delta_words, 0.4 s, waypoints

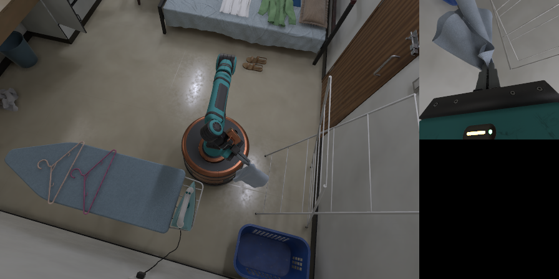R 196 1006 331, 75 43 -49, 61 -18 77, 2. Camera 2223, 2 92 40, 100 -2 0

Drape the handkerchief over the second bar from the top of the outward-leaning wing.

R right 90 down 15 away 86 tipnear 8 ccw 14 tipright 6 close 2
